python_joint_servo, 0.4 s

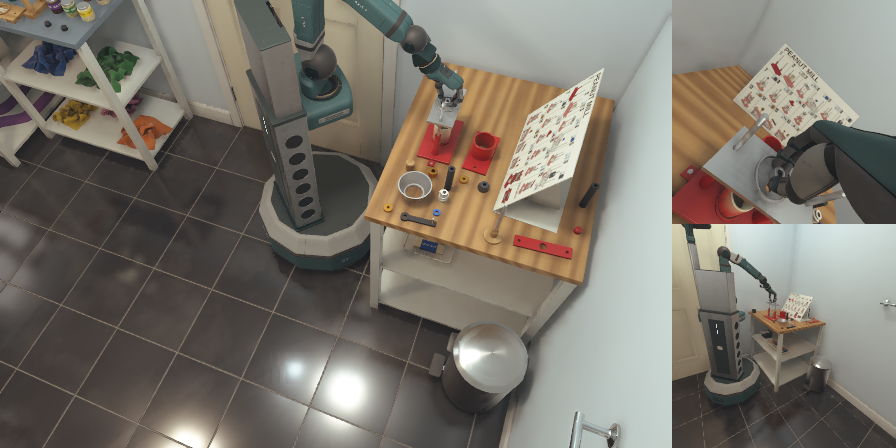R joints 48 -8 131 19 1, 356 -309 946, 3 -1 -100, 65 -76 3, 9, tips 14 34 124, 24 58 125, 6 59 125. Torso joints 486. Base. Camera -340 -1232 2125, 16 49 -86, 92 -40 -6
arm.servo_j([0.843, -0.141, 2.280, 0.329, 0.018])
arm.gripper.move(0.009)
arm.move_thumb(0.014, 0.034, 0.124)
arm.move_index(0.024, 0.058, 0.125)
arm.move_middle(0.006, 0.059, 0.125)
torso.move(0.486)
base.move(0.000, 0.000, 0.000)

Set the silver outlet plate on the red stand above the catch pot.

arm.servo_j([0.846, -0.054, 2.358, 0.161, 0.033])
arm.gripper.move(0.000)
arm.move_thumb(0.015, 0.047, 0.120)
arm.move_index(0.022, 0.052, 0.123)
arm.move_middle(0.006, 0.052, 0.122)
